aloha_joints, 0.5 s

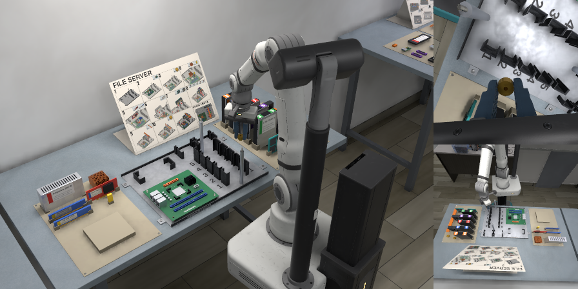R joints 24 13 123 0 45 -141, 436 -170 147, 0 0 -100, 89 45 0, 21. Torso joints 508. Base. Camera -563 945 1208, 57 -57 -59, -71 -70 -1
[0.422, 0.224, 2.139, -0.002, 0.777, -2.463, 0.19, 0.508, 0.000, 0.000, 0.000]

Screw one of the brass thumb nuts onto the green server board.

[0.158, 0.172, 2.364, 0.008, 0.604, -2.727, 0.00, 0.508, 0.000, 0.000, 0.000]
